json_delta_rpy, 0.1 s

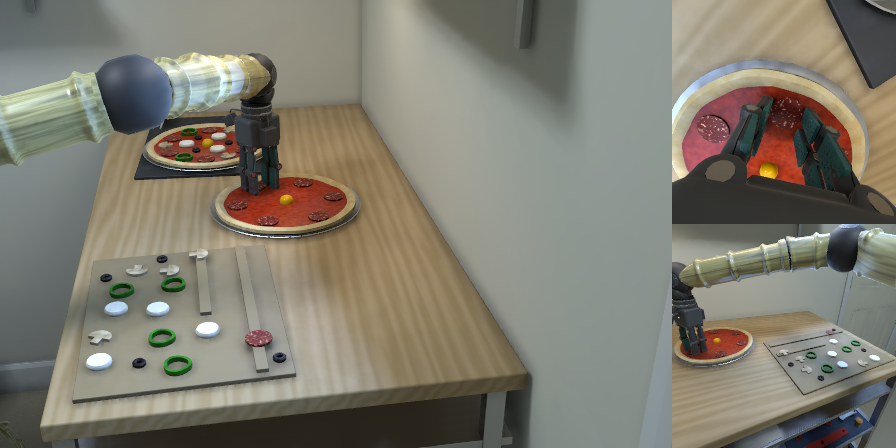R 784 246 30, 0 0 -100, 85 52 -1, 40. Camera 685 -1385 715, 14 89 -44, 99 -16 -1

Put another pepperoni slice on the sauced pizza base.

{"arm": {"grip": 0.42}}
